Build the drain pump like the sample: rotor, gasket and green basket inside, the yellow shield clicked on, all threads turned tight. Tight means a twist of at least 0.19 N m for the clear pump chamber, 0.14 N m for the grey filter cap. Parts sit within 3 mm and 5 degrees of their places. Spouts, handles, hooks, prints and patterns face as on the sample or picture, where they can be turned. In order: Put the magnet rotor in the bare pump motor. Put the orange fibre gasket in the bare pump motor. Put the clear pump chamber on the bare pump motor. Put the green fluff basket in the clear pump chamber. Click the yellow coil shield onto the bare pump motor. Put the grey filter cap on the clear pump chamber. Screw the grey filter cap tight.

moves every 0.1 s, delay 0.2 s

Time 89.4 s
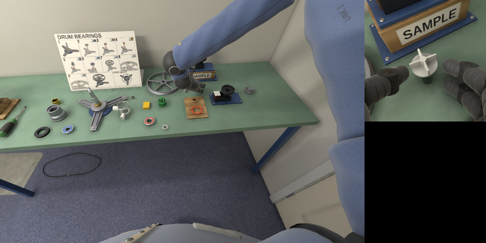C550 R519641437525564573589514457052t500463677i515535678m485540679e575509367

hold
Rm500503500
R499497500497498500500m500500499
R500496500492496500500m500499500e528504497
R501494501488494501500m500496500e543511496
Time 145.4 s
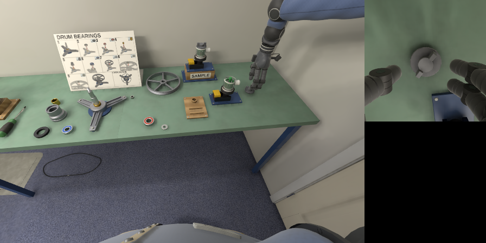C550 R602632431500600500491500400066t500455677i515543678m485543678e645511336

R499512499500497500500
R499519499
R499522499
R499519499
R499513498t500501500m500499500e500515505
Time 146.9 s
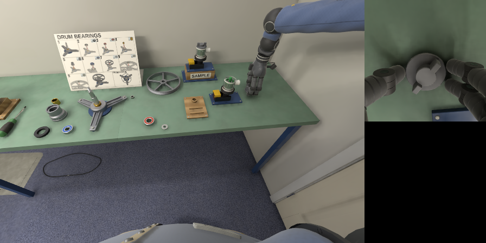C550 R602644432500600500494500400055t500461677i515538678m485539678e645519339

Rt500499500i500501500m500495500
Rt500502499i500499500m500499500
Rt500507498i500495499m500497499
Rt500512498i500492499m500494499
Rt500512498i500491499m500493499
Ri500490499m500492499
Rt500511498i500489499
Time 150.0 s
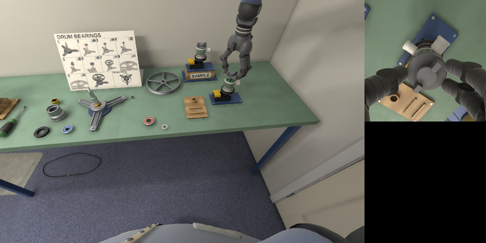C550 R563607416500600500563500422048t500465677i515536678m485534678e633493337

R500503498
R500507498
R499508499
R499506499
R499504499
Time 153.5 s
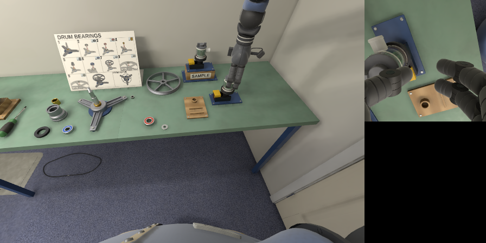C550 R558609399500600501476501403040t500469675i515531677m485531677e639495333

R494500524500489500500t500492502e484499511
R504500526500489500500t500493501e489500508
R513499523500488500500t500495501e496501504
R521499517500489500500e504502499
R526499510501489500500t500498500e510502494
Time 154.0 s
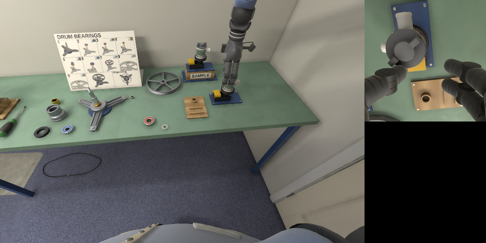C550 R557609411500600500497500400052t500461677i515535678m485535678e633494338

R529499501501489500500e516502489
R528498491501489500500t500501499e519501486
R523498483500489500500t500503499
R515499477500489500500t500504499
R505499474500489499500t500504500
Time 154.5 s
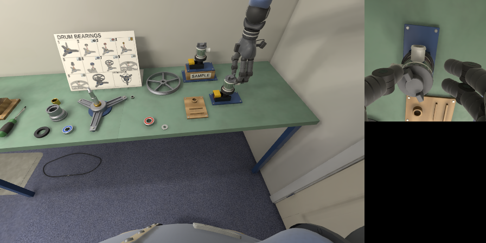C550 R571610410499600500519500402054t500459677i515535678m485535678e641493331

R496498475500489499500t500504500
R487499479500489500500t500504500
R481499486500489500500t500504499
R477499495500488500500e486495509
R476499505499488500500e483499514
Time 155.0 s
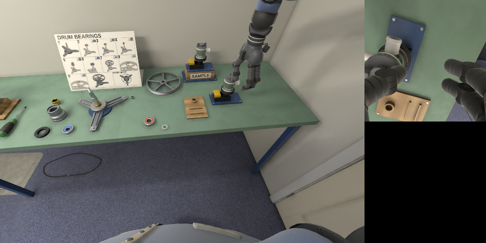C550 R569610399500600501539501408049t500464677i515535678m485535678e645492327

R479499514499489500500e484507517
R486500521500489500500t500498501
R495500526500489500500
R504499527501489500500t500497501
R513499524501489500500t500497501
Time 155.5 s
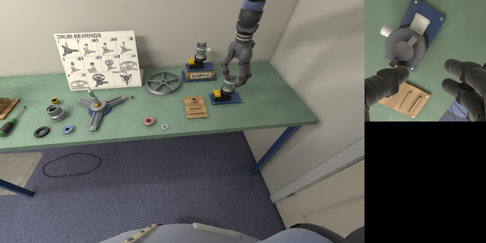C550 R561610408500600499558499418048t500465676i515535678m485535678e635492335

R521499518501489500500
R526498511501489500500t500498500
R519498505501489500500t500501500i500496501m500495500e505499496
R500499502500489500500i500496500
R483498499500489500500t500502499i500500499m500499500
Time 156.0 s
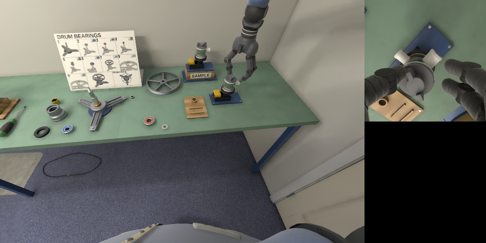C550 R571610417500600500574500433051t500462677i515535678m485534678e636492334

R477498494501489499500t500512497i500493498m500493498
R482498491501491499500t500523493i500485496m500485495
R491498493500495500500t500501500i500500501m500499500
Rt500493503i500504502m500505502
Rt500489504m500508503
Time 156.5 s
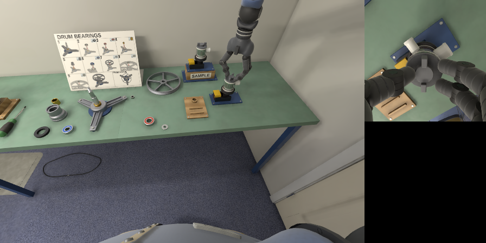C550 R564610415500600500584500446024t500477673i515524676m485523675e632490336

Rt500496502
R498500500t500499500
R499502500500498500500
R500502499t500506500i500495500m500495500
R500501499500501500500
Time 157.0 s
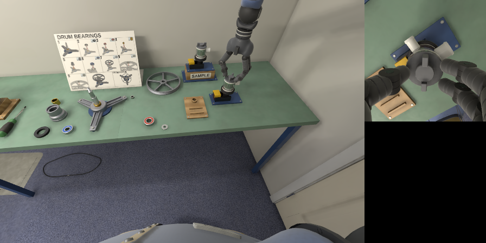C550 R563610415500600500585500447040t500467677i515530678m485530678e632490336

R499499498500504500500t500506500i500495500m500494500
R499500498500507500500t500506500i500495500m500494500
R499501499500514500500t500506500i500500499m500499500
R499501499500525500500t500506498i500496499m500495498e501507503
R499501499500533499500t500517493i500486496m500486495
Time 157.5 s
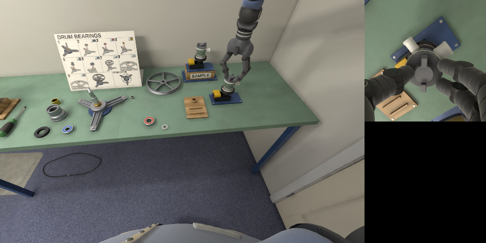C550 R564611415500600500578500438031t500473678i515527679m485527679e633492337

R499501498500537499500t500527487i500477492m500477491
R499501499500538500500t500532485i500474490m500473490
R499501499500537500500
R499501499500537500500e503510503
R499500499500537500500
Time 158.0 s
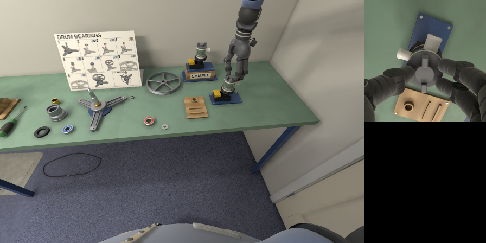C550 R563611415500600500524500403031t500473677i515527678m485527679e635496338

R499500498500531500500
R499500499500517500500
hold
hold
Rt500531486i500476491m500473490
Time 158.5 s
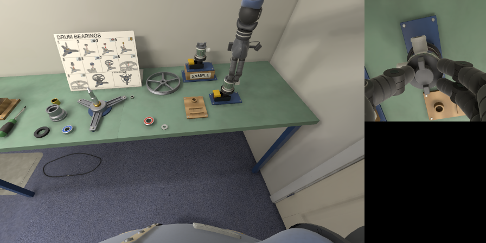C550 R564611415500600500484500401030t500474677i515525678m485528679e636499338

R497499499t500524489i500482493m500479492
Rt500509496i500494497m500491496
R497498499t500496500i500504500m500501499
Rt500494500i500505500m500503499
R497496499t500493501i500506501m500503500
R499492499t500494500i500505500m500505500
R500487499500501500500t500497500m500503500e499494498
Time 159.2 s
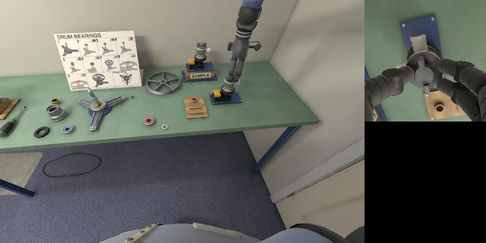C550 R563610415500600500483500401037t500470676i515529678m485529678e636498338

R499479499t500499500e492479495
R499472499e491473492
R498466499e494479492
R499467499e496485494
R499472499
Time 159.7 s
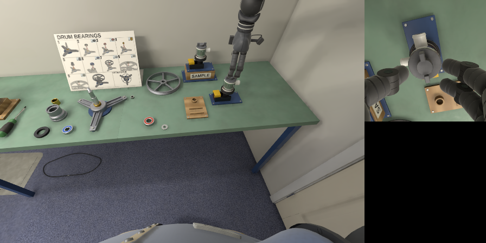C550 R563602415500600500482500402044t500466677i515533678m485532678e634490335

R500480499
R499488499
hold
hold
hold
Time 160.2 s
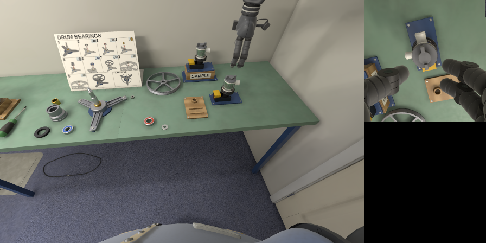C550 R563590415500600500482500402044t500466677i515533678m485533678e632484332

hold
hold
R499499499
hold
hold
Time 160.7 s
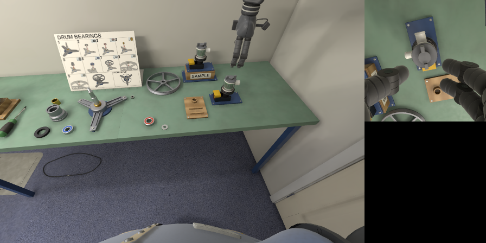C550 R563590415500600500482500402044t500466677i515533678m485533678e632484332

hold
hold
hold
hold
hold
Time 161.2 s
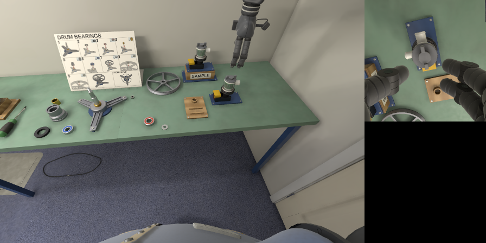C550 R563590415500600500482500402044t500466677i515533678m485533678e632484332

done
